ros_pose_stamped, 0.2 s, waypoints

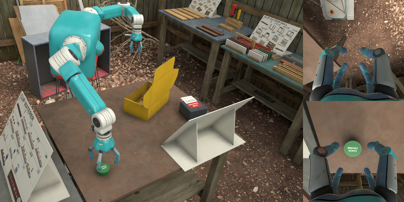R 225 -773 841, 1 0 -100, 97 -25 1, 88, tips 0 -51 123, 50 0 123, 0 50 123, -50 0 123. L 373 220 912, 0 -1 -100, -71 70 -1, 47, tips 0 30 124, 30 0 123, 0 -30 123, -31 0 123. Base. Camera 286 -1617 1706, 11 83 -55, 99 -7 9
right_pose: {position: {x: 0.2251, y: -0.7734, z: 0.8413}, orientation: {x: 0.791, y: 0.612, z: 0.003, w: 0.002}}
right_gripper: {position: 0.0878}
right_thumb: {thumb_x: 0.0000, thumb_y: -0.0509, thumb_z: 0.1233}
right_index: {index_x: 0.0502, index_y: 0.0000, index_z: 0.1231}
right_middle: {middle_x: 0.0000, middle_y: 0.0504, middle_z: 0.1233}
right_ring: {ring_x: -0.0499, ring_y: 0.0000, ring_z: 0.1234}
left_pose: {position: {x: 0.3733, y: 0.2198, z: 0.9117}, orientation: {x: -0.385, y: 0.923, z: -0.004, w: 0.000}}
left_gripper: {position: 0.0469}
left_thumb: {thumb_x: 0.0000, thumb_y: 0.0302, thumb_z: 0.1235}
left_index: {index_x: 0.0301, index_y: 0.0000, index_z: 0.1232}
left_middle: {middle_x: 0.0000, middle_y: -0.0302, middle_z: 0.1232}
left_ring: {ring_x: -0.0306, ring_y: 0.0000, ring_z: 0.1235}
base: {forward: 0.0000, left: 0.0000, turn_left: 0.000}

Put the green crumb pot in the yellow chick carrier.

right_pose: {position: {x: 0.2237, y: -0.7704, z: 0.8151}, orientation: {x: 0.791, y: 0.612, z: 0.002, w: 0.002}}
right_gripper: {position: 0.0879}
right_thumb: {thumb_x: 0.0000, thumb_y: -0.0510, thumb_z: 0.1233}
right_index: {index_x: 0.0503, index_y: 0.0000, index_z: 0.1228}
right_middle: {middle_x: 0.0000, middle_y: 0.0500, middle_z: 0.1233}
right_ring: {ring_x: -0.0503, ring_y: 0.0000, ring_z: 0.1234}
left_pose: {position: {x: 0.3735, y: 0.2195, z: 0.9116}, orientation: {x: -0.385, y: 0.923, z: -0.004, w: 0.000}}
left_gripper: {position: 0.0473}
left_index: {index_x: 0.0303, index_y: 0.0000, index_z: 0.1232}
left_middle: {middle_x: 0.0000, middle_y: -0.0308, middle_z: 0.1231}
left_ring: {ring_x: -0.0305, ring_y: 0.0000, ring_z: 0.1235}
base: {forward: 0.0000, left: -0.0001, turn_left: 0.000}
